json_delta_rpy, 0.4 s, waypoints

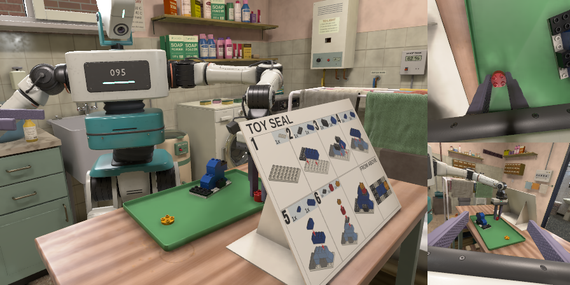R 424 -192 257, 9 99 -7, 100 -9 0, 128. L 488 362 22, 0 0 -100, -89 -46 0, 30. Base. Camera 1170 96 358, -95 20 -25, 22 98 -4

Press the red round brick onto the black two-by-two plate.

{"left": {"position": {"x": -3.5, "y": -1.4, "z": 25.0}, "rotation": {"roll": 0.0, "pitch": 0.0, "yaw": 0.2}, "grip": 0.01}, "base": {"forward": -0.1, "left": 0.0, "turn_left": 0.0}}
